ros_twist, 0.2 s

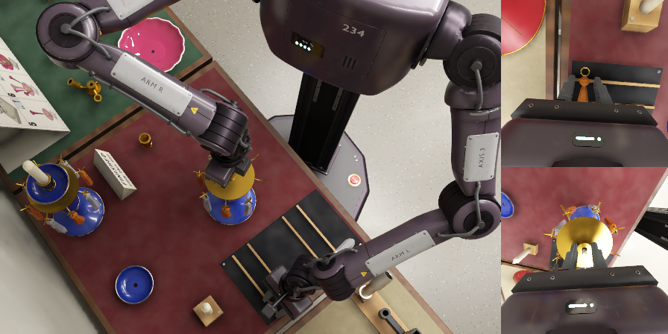R 322 -104 231, 0 0 -100, -100 6 0, 25. L 512 107 24, 31 -15 -94, -43 -90 0, 36. Base. Camera 656 92 1387, -30 -13 -95, -44 90 2

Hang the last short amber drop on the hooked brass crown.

right_twist: {linear: {x: 0.000, y: 0.000, z: 0.000}, angular: {x: 0.00, y: 0.00, z: 0.00}}
right_gripper: {position: 0.000}
left_twist: {linear: {x: 0.000, y: -0.002, z: -0.002}, angular: {x: 0.00, y: 0.01, z: 0.00}}
left_gripper: {position: 0.000}
cmd_vel: {linear: {x: 0.000, y: 0.000}, angular: {z: 0.00}}
